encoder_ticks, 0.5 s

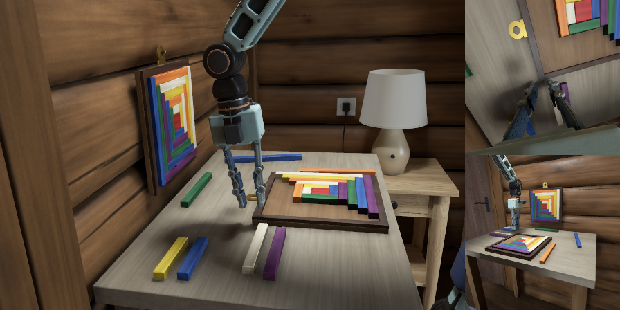R joints -15 55 -14 88 17 47 82, 540 47 66, -14 0 -99, -99 -2 14, 26. Torso joints 443. Base. Camera 375 802 403, 24 -92 -30, -97 -24 -5
1881,2676,1888,3053,2237,2582,2980,26,443,0,0,2048

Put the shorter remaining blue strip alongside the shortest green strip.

1782,2732,1887,2922,2251,2592,3091,26,443,0,0,2048
